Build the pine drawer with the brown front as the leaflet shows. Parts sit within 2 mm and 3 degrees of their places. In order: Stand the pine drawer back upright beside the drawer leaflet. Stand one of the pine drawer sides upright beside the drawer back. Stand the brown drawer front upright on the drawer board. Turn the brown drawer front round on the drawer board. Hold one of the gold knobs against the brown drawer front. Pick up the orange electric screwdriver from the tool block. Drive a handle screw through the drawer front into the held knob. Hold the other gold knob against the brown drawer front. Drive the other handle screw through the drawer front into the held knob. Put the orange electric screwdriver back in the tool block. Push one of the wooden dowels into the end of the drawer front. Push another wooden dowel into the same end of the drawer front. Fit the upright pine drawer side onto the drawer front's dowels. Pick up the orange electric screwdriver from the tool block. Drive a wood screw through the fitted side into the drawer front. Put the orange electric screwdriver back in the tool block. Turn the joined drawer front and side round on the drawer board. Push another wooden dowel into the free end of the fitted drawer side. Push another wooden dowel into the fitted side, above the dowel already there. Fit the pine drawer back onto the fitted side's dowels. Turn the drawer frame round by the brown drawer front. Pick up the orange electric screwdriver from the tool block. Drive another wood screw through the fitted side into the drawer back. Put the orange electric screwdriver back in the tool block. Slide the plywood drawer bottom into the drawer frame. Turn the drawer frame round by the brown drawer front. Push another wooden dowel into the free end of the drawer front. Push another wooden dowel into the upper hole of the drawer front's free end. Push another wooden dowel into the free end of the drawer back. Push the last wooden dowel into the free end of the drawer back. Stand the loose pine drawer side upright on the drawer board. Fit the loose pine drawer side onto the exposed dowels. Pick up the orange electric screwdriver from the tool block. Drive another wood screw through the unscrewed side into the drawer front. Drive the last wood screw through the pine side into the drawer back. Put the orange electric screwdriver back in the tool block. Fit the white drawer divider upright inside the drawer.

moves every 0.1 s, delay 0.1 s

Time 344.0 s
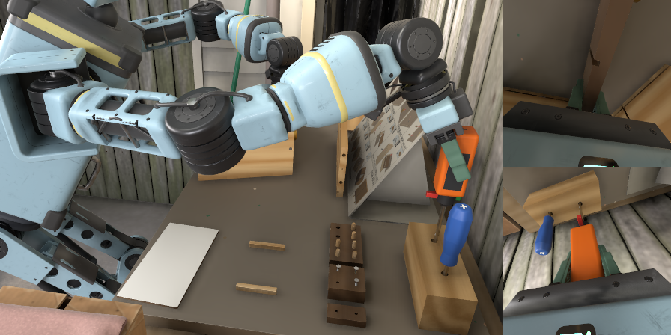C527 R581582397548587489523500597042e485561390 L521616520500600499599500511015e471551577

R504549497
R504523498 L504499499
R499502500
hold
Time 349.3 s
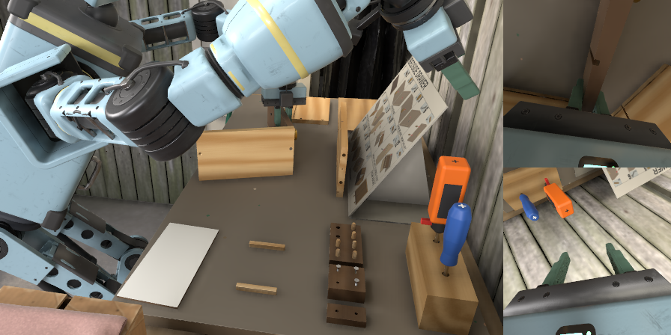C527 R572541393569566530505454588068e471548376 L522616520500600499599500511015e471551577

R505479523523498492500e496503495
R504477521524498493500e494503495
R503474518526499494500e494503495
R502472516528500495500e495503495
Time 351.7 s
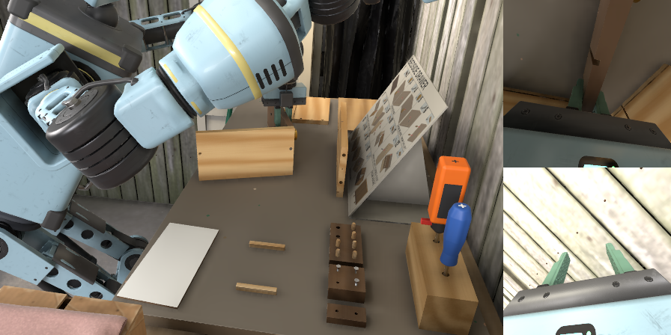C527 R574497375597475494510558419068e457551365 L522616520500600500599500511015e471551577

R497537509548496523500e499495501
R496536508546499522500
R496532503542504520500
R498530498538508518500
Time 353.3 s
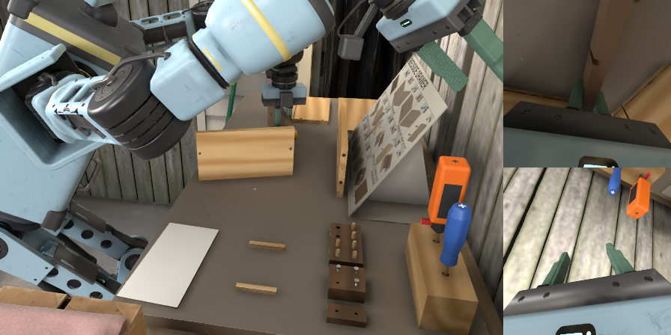C527 R568539371570570486482536591068e467546374 L522616520500600500599500511015e471551577

R493512499513514507500
R493510500511514507500
R493509500510513506500
R494508500509511505500
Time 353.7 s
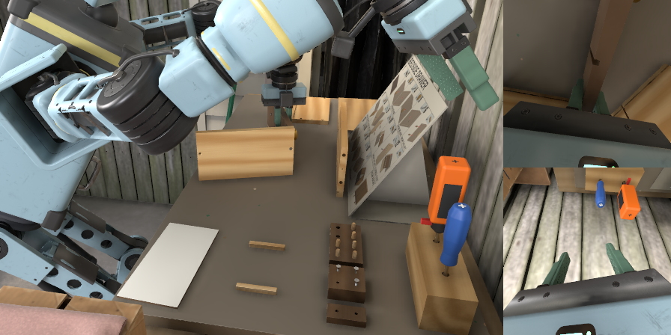C527 R565544370560579487500516599068e469545376 L522616520500600500599500511015e471551577

R494508500508510505500
R495507501506509504500
R495505501505508504500
R496504500504507503500
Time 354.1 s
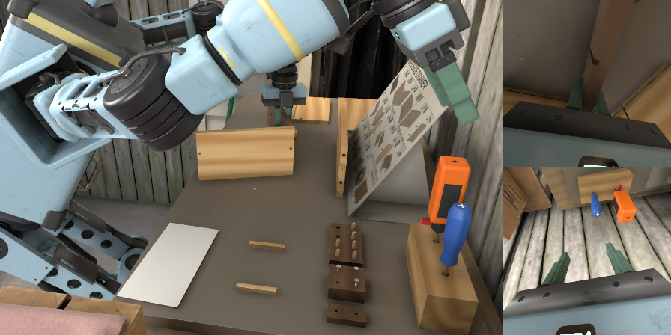C527 R562548370552585488515505599068e471545377 L522616520500600500599500511015e471551577

R497503500504505502500
R498502500503503502500
R499501500501502501500
hold
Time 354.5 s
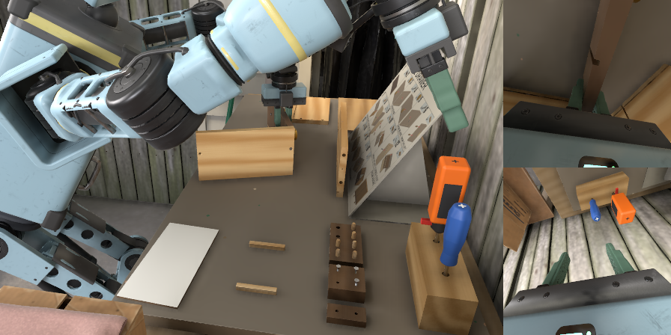C527 R561549370548587489523500597068e471544378 L522616520500600500599500511015e471551577

hold
hold
hold
R495515509501500502460 L499489502501498500500
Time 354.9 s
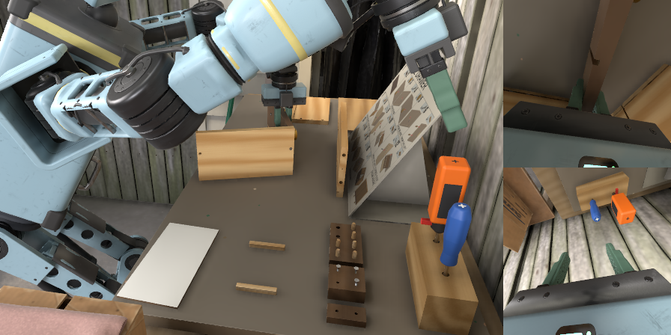C527 R561549371547587488524500597068e471544378 L522616520500600500599500511015e471551577

R491530518501500503460 L499479504501495500500
R490536521501499504460 L498480508500491500500
R489535521501499504469 L496488512499488501500
R489536522501499504500 L495495514499487501500
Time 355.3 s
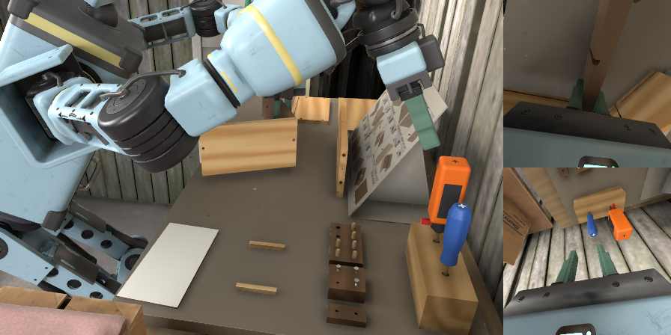C527 R557561378543589489523500597029e469550374 L521610522501600500598499521015e470548579

R490536522501499504500 L495496514500486501500
R490536521502499504500e493509493 L495498513500486501500
R490535521502499504500 L495497513500487501500e495495511
R489535521501499504500 L494497513500487501500e493494513
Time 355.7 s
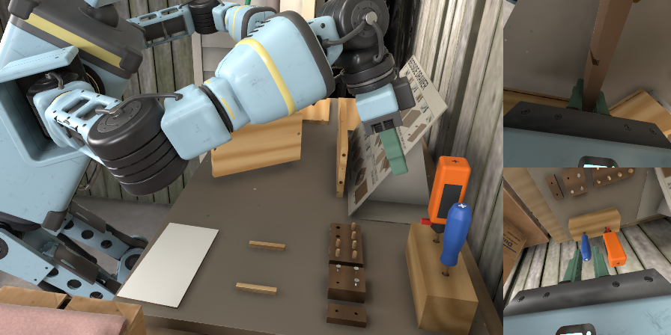C527 R553577387538592491522500598020e466556370 L519610528500600500591500541015e468547584

R489535522501499504500 L494497513500486501500e494495512
R489535522501499504500 L493499514499486501500e494496513
R490535521501499504500 L494498513499487501500
R490535521501499504500 L493497513500487501500
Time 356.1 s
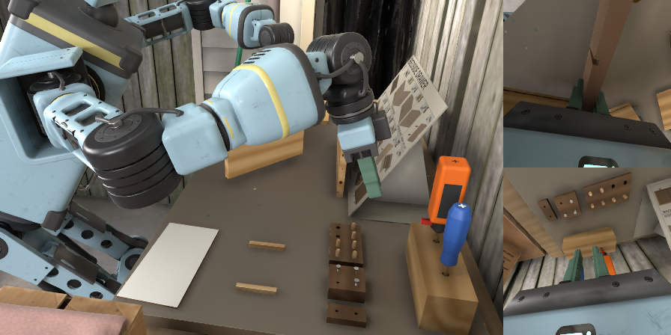C527 R548592397533594493521500598020e464560368 L517610534500600500580500559015e465545590

R489535521501499504500 L493497513500486501500
R489535522501499503500 L492498512500486501500
R490535522501500503500 L492498512499487501500
R491535520501500504500 L492497512499487501500
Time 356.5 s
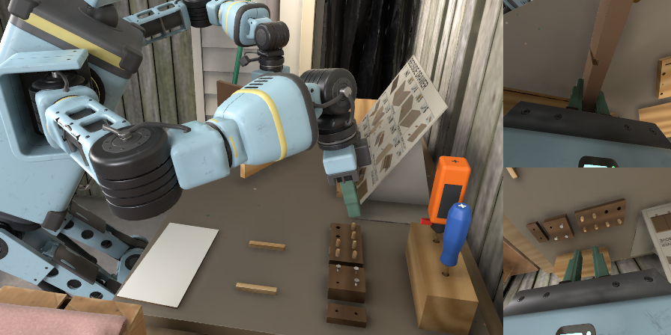C527 R544607406528596494520500598020e464564368 L514610540500600500566500575015e463544595

R491534518501499504500 L492497511499486500500
R494531512 L491498510500486500500e492493510
R497527506 L491498510500487501500
R498516502501500500500 L491497509499487501500
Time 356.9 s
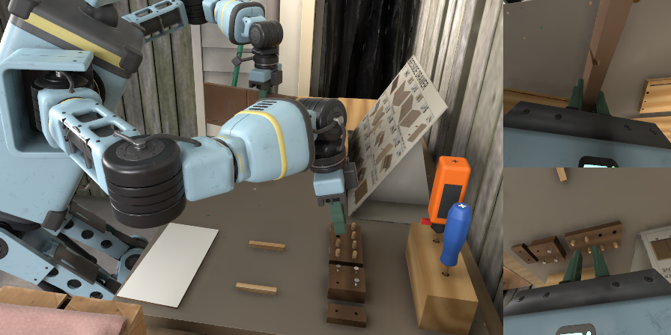C527 R541621412524597495519500598020e466569370 L511610545501600500549500587015e460542600

R499506500 L491498509499486501500
L490497509499486500500
L490497508500487500500
L490498507500487500500
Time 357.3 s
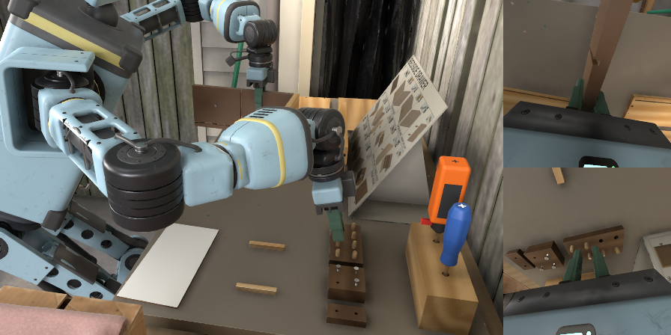C527 R541624412524597496519500598020e466570369 L507610549501600500529500596015e456541604

L490498507499486501500e493496507
L491498506499486501500e492494507
L491497505499487500500
L490497505499487500500
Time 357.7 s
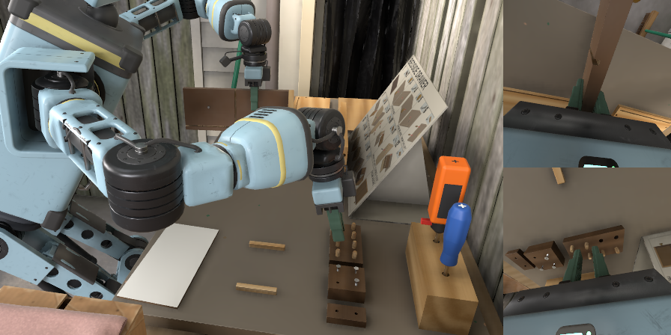C527 R541624412524597496519500598020e466570369 L503610551500600500508500600015e453539608

L490497504499486500500
L491498503499486500500
L491498502499487500500
L491498501500487500500
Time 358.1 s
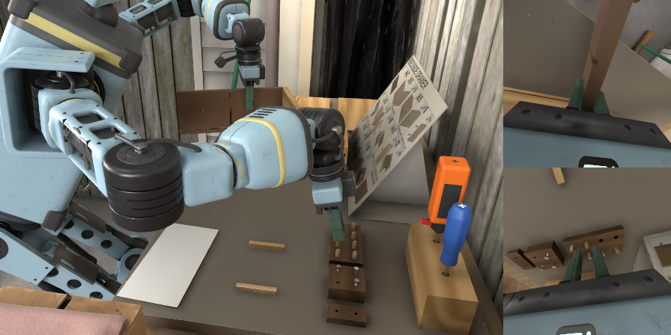C527 R541624412524597496519500598020e466570369 L499610553501600500487500599015e450538610

L491497501500487500500
L491497500499486500500e495494502
L492498500499486500500e495493501
L492498499499487500500
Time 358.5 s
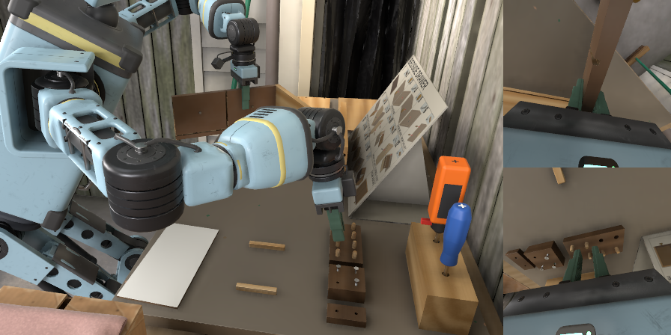C527 R541624412524597496519500598020e466570369 L495610554501600501466500594015e449536612

L492498497499487500500
L493497496499486499500
L493497496499486500500
L493497496499487500500
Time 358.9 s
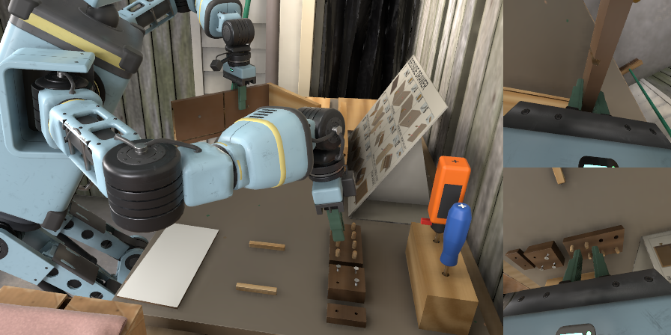C527 R541624412524597496519500598020e466570369 L492610553501600501446500584015e447534612

L494498495500487500500
L495498493500487499500
L496498492499487499500
L496497492499487499500
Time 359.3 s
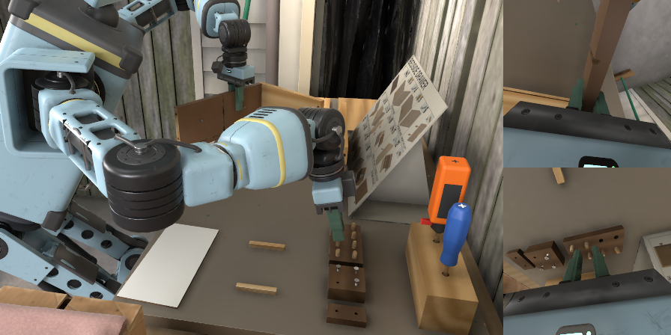C527 R541624412524597496519500598020e466570369 L489610550501600501430500572015e448533611

L497498492500486500500e505504497
L498498491500486500500e506506497
L498498490499487500500e505502495
L499497489499487499500e504496492
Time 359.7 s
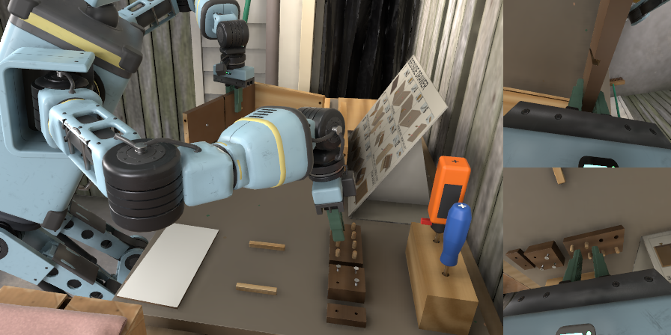C527 R541624412524597496519500598020e466570369 L488610547500600502416499555015e449534609

L500497488499486499500e505494489
L500498488500486499500
L501498488500487499500
L502498487499487499500
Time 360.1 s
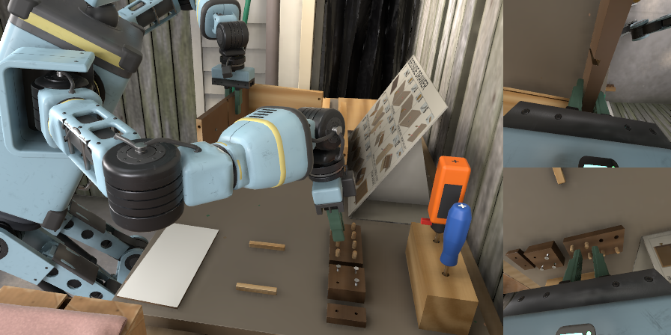C527 R541624412524597496519500598020e466570369 L488610542500600502407499536015e452532605

L503500487499487499500
L502508491500491499500
L501515495500495499500
L500514498
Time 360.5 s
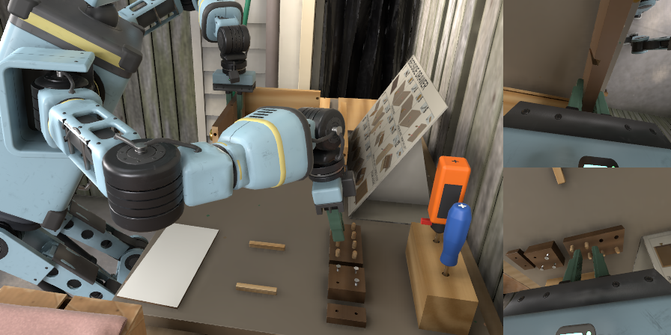C527 R541624412524597496519500598020e466570369 L489613537500600502402500520015e455532601

L500508500
L500503500
L500501500
hold
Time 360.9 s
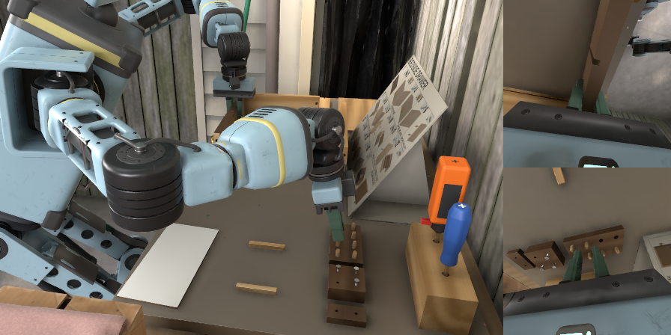C527 R541624412524597496519500598020e466570369 L489616537500600501402500519015e456534601

hold
R500506500 L500499500
R500512500 L500498500
R499513500
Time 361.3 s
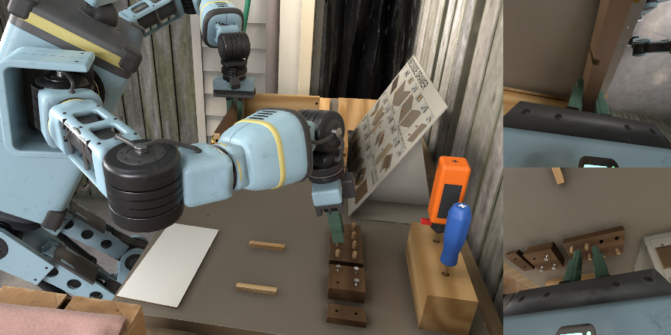C527 R541625412524597496519500598020e466570369 L489616537500600501402500519015e456534601

R499509500
R500504500
hold
hold
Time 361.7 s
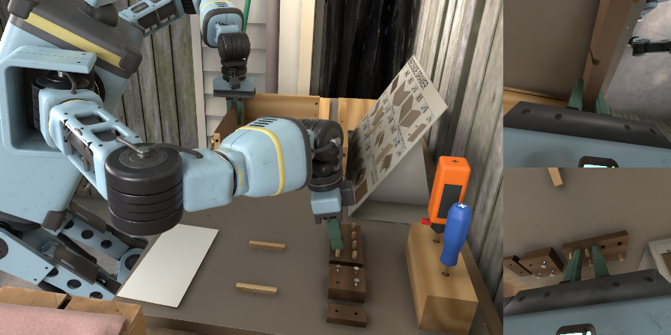C527 R541629412524597496519500598020e466571369 L489616537500600501402500519015e456534601

R500500500499500500480 L500500500501499500525
hold
R500500501500500500500
hold
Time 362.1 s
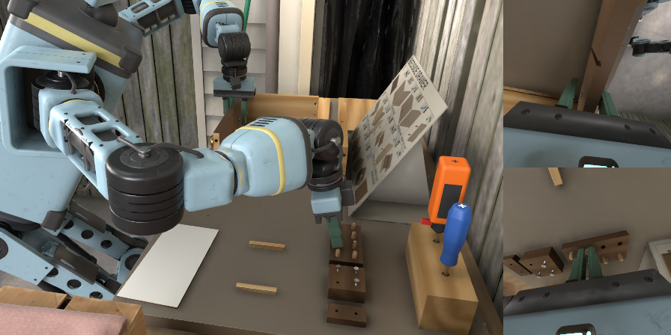C527 R541629412524597495519501598006e466571370 L489616537500600501402500518040e456534600

R500498500 L499498500
R500486500 L499487500
R501471500499498499500e500489499 L499474500e492485500
R509459503496490493500e501486500 L500467501
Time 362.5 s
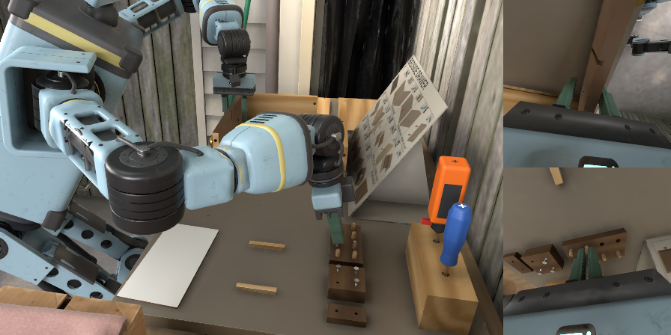C527 R541625413524597495519500598006e466571370 L489612537500600502402500518040e456533600

R518454505492482487500 L501466500
R522452507490478485500 L506467496498499501500
R524452508490477484500 L514470492495496500500
R523453509490477484500 L525479486491493500500
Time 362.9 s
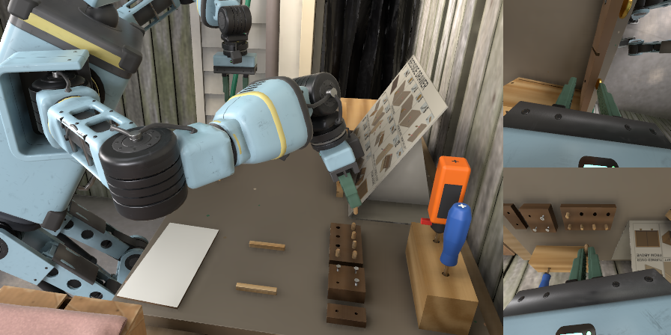C527 R548605415543590493493510599006e466566370 L491598536500600499401500517040e452527600

R522454509490477484500 L533487481487492499500
R520458510489477484500e498491499 L537491479486491499500e511510492
R518463511488478483500e497492498 L537490478486490499500e512510490
R515469512488478483500 L537489478486490499500e512510489
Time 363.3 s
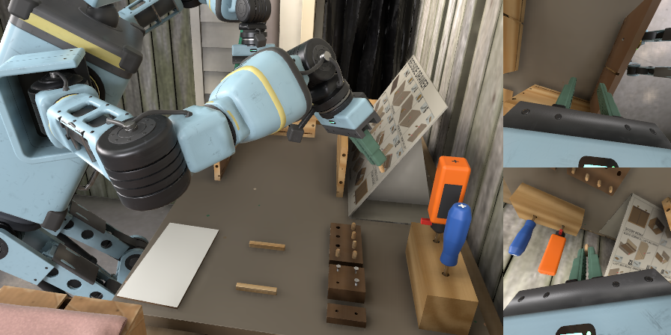C527 R558586419564577499465531588006e467562370 L505592528502598482400503504040e455529598

R513474513487478484500 L537490479486490499500
R511480515486479484500 L537490479486490498500
R508486516486479484500 L538490479486491498500
R505492517486479484500 L538489480486491499500
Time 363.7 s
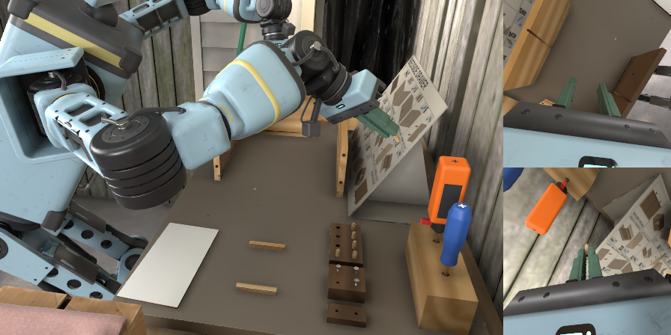C527 R563576425580560508450557566006e465561369 L521587519507592462401503489040e460534593

R504495518485480484500 L537489480486490499500
R502497519484480484500 L537489479486490498500
R500497519484481484500 L535489481488491498500
R498498519485481484500 L522493488492494499500e507505486
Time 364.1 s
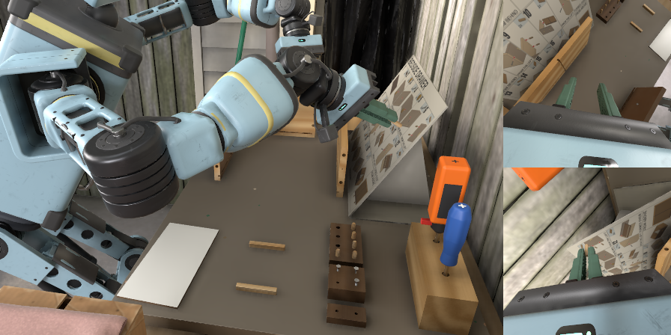C527 R564574433587543522452581534006e463563368 L537583510515583446403501474040e466541586

R496498519485481484500
R493498520484481483500 L501499500
R491498521484482483500
R489498520484482482500
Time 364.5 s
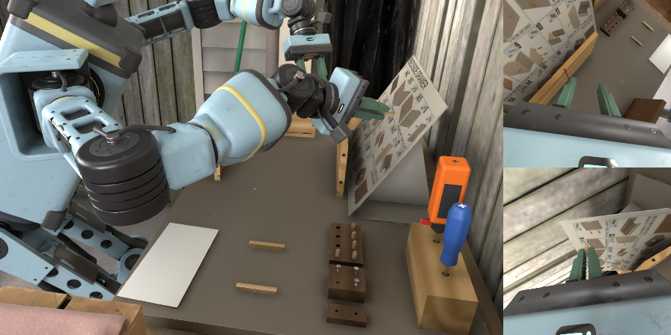C527 R562573441588529539468595501006e461565366 L541581508517580443404500471040e468542582

R486498520484482482500
R484498521484483482500
R483499521483483482500
R482501521483483482500
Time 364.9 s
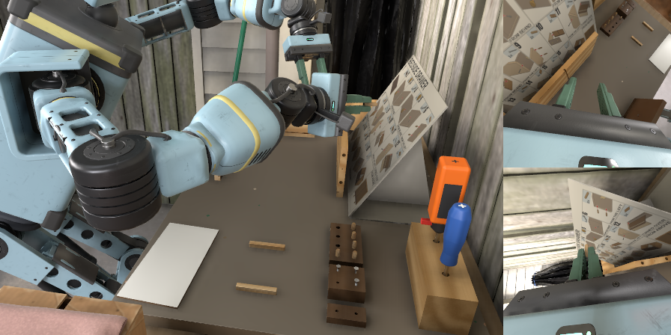C527 R556572450582517555498596473006e459566365 L541581508517580443404500471040e468542582

R481504520484483482500
R479508519485483481500
R477513518485483481500
R476519517485483481500
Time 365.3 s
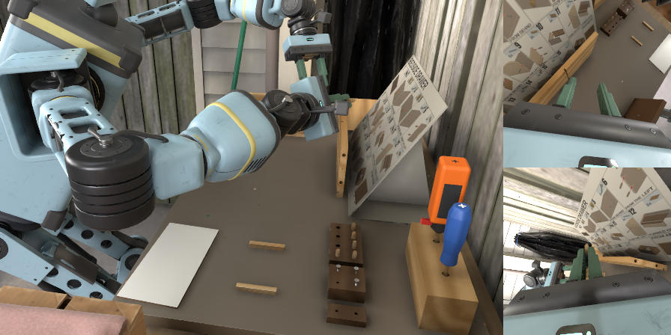C527 R548574459569512571532583455006e458565364 L541581508517580443404500471040e468542582

R475524515485483480500
R473530514486482480500
R472535513486482480500
R471538512486483480500
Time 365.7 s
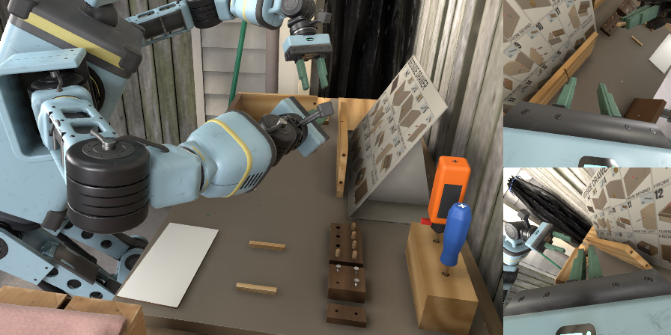C527 R537585465552511585566558452006e457566363 L541581508517580443404500471040e468542582

R470540512487483480500
R470542511487482480500
R470543511487482480500
R470542511486483480500
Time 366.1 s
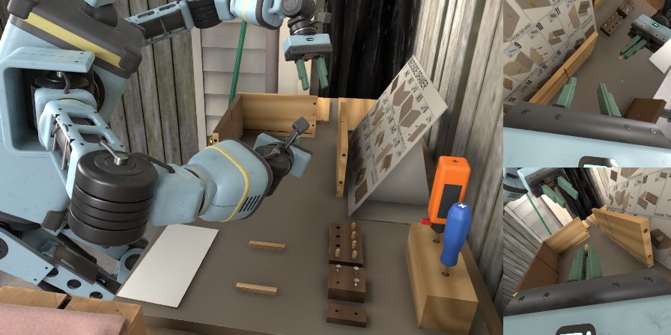C527 R524603470533516593590525464006e457571364 L541581508517580443404500471040e468542582

R472539510487484482500
R482525505492490489500
R494509502497496496500
hold
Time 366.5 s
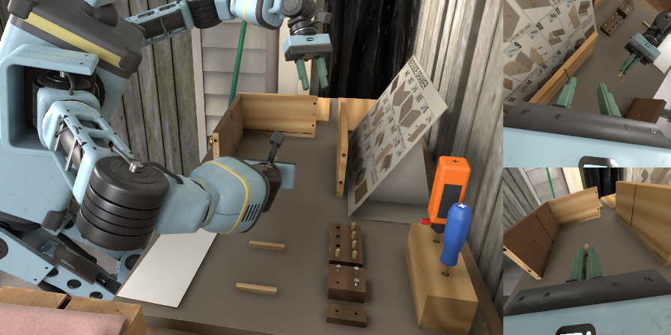C527 R514616473520524595598501480006e459574365 L541581508517580443404500471040e468542582

hold
R500500499
hold
R500500500
